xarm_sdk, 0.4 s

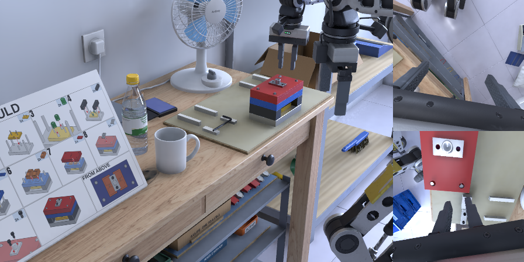R 310 -358 134, 1 0 -100, 92 -39 0, 26. L 339 220 282, 0 0 -100, 0 100 0, 110. Base. Camera 668 1279 754, -5 -89 -46, -100 5 0
right.set_servo_cartesian([310.4, -357.8, 133.9, 179.8, -0.4, 67.1])
right.set_gripper_position(198)
left.set_servo_cartesian([338.8, 219.6, 282.4, -180.0, 0.0, -180.0])
left.set_gripper_position(850)
base.move(0.0, 0.0, 0.0)

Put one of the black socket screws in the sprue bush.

right.set_servo_cartesian([268.7, -441.7, 113.4, 179.9, 0.0, 85.6])
base.move(-0.1, 0.1, 0.0)
